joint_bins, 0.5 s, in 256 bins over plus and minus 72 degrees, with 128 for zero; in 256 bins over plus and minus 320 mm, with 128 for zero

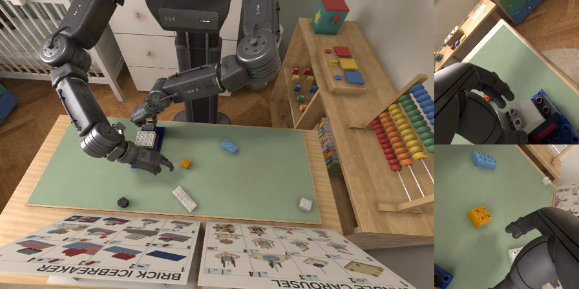R joints 61 29 -76 68 101 -60 -64, 538 -69 88, 0 0 -100, -1 100 0, 81, tips 13 -10 103, 20 88 105, 6 90 106, -9 34 55, -18 33 49. L joints 82 5 -116 94 73 -28 7, 364 -140 90, 2 -1 -100, 1 100 -1, 37, tips 12 -14 104, 20 -64 105, 5 -63 105, -9 -35 47, -18 -35 43. Torso joints 740. Base. Camera 803 132 700, -51 0 -86, -5 100 3

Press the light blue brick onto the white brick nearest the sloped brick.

128 128 128 128 128 128 128 255 128 128 128 128 128 128 128 128 128 128 128 128 128 128 128 132 153 128 126 158 129 93 160 128 129 128 128 127 128 128 127 128 128 128 130 128 129 129 128 128 128 128
